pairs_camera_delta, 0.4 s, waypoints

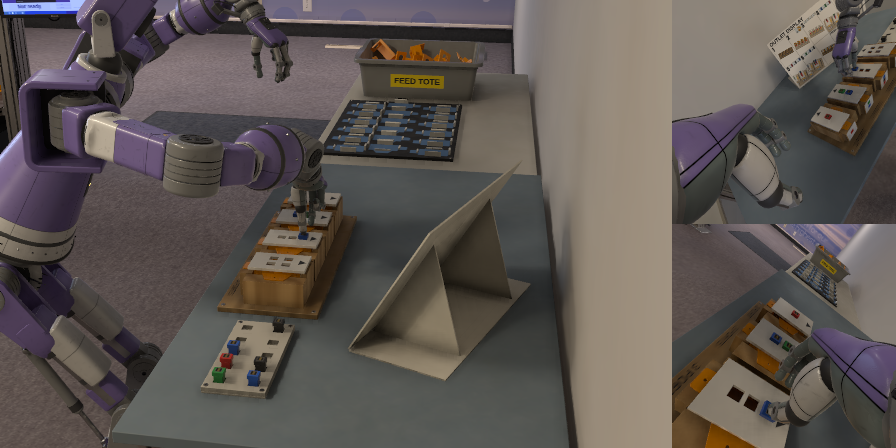R -65 -2 1893, 0 92 39, 17 -38 91, 27, tips 15 25 125, 24 68 125, 6 68 125, -10 41 66. L -163 -368 2212, 0 92 39, -81 -23 54, 48, tips 15 -15 125, 24 -78 125, 6 -79 125, -10 -40 67. Base. Camera 843, 0 -92 -39

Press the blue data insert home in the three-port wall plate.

R: position x=+0 y=+9 z=+4 rotation rx=+0.1 ry=+0.4 rz=+0.0 thumb thumb_x=+0 thumb_y=+1 thumb_z=+0 index index_x=+0 index_y=+0 index_z=+1 middle middle_x=+0 middle_y=-1 middle_z=+0 ring ring_x=+0 ring_y=+0 ring_z=+0 | L: position x=+0 y=+0 z=+0 grip=+1 thumb thumb_x=+0 thumb_y=+0 thumb_z=+0 index index_x=+0 index_y=+0 index_z=+0 ring ring_x=+0 ring_y=+0 ring_z=+0 | base forward=+1 left=+0 turn_left=+0.0
